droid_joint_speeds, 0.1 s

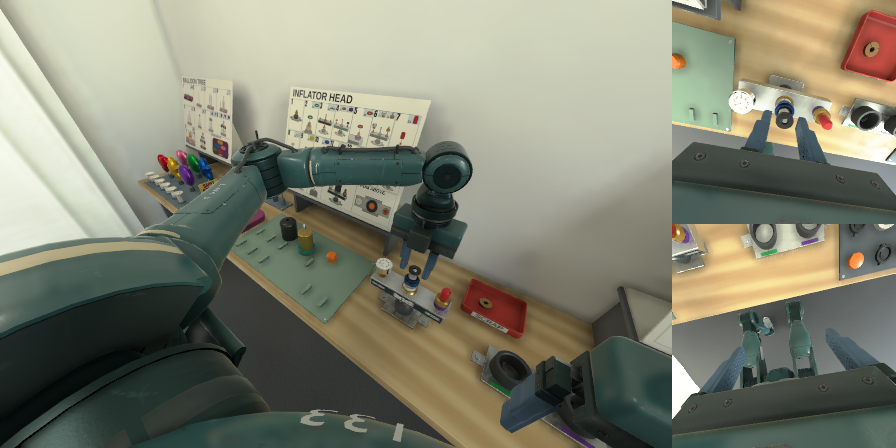R joints 99 33 -70 137 114 -101 108, 243 -99 215, 0 0 -100, 0 -100 0, 110. L joints 90 34 -83 104 92 -97 70, 437 114 139, 0 -1 -100, 0 -100 1, 35. Torso joints 300. Base. Camera 98 53 476, 63 49 -60, 61 -79 0

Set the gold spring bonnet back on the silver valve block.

[0.00, 0.01, 0.00, 0.01, 0.00, 0.00, 0.00, 0.00, 0.05, -0.01, 0.04, -0.01, 0.06, -0.06, 0.01, 0.68, 0.001, 0.000, 0.000, 0.00]
